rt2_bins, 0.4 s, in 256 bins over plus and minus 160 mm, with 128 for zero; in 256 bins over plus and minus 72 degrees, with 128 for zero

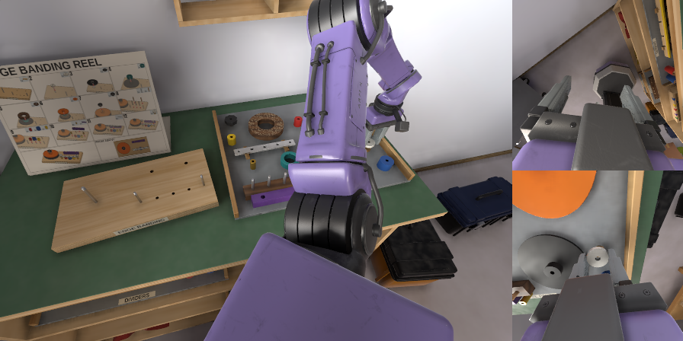R 31 -729 848, 0 0 -100, -71 -71 0, 39. L 428 276 951, 0 0 -100, 0 -100 0, 94. Base. Head -62 51. Camera 85 -69 1385, 30 -56 -78, -88 -47 0

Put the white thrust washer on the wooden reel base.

0 179 174 141 128 128 128 253 128 128 128 128 128 128 0 128 128 128 128 128
